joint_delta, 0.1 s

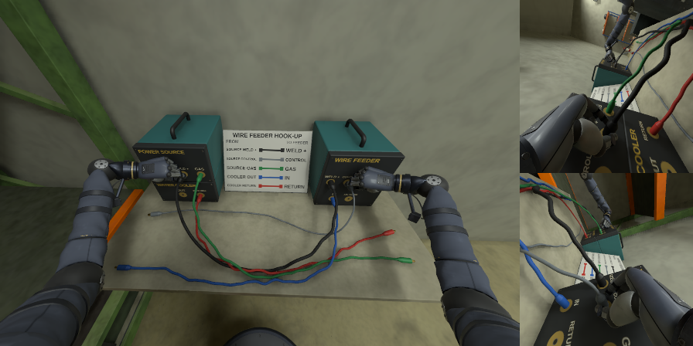R joints 26 38 5 75 99 -79 -104, 595 -348 157, 61 32 -72, 1 91 41, 6, tips 19 31 124, 16 59 125, 7 45 63, -10 43 56, -22 42 51. L joints 35 32 3 70 93 -88 -104, 616 306 180, 56 -39 -73, 11 91 -41, 9, tips 18 -29 124, 16 -61 125, 6 -45 62, -10 -43 56, -22 -41 51. Torso joints 718. Base. Head 0 42. Camera 128 0 637, 75 0 -67, 0 -100 0

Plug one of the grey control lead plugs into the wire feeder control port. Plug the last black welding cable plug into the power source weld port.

R534491486448498493465494t502533486i505469485m500499501r500500500l500500500 L527491491453497502457491t499471488i506530485m500500500r500500500l500500500 B500500500
